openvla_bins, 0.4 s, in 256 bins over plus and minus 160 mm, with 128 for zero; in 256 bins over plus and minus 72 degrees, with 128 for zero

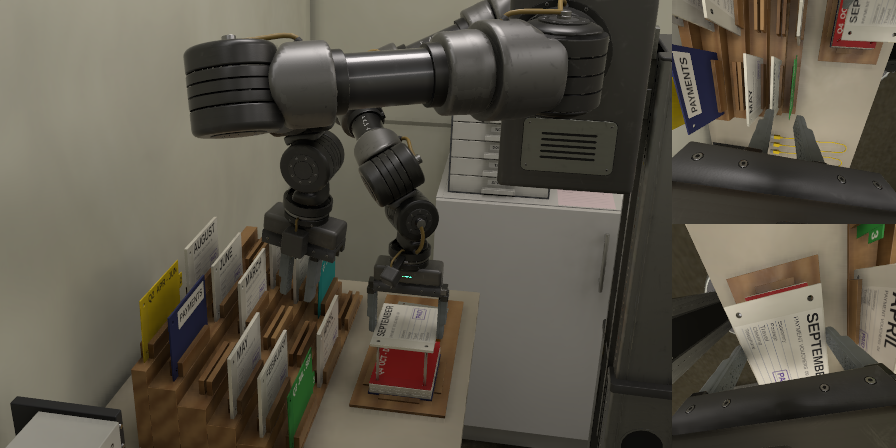R 120 175 1465, -1 92 38, -98 -9 19, 104. L -56 95 1268, -12 87 48, 92 27 -27, 28. Base. Camera 830, 0 -92 -38

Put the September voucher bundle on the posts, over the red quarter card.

128 161 142 128 128 128 218 128 128 128 128 128 128 65 128 128 128
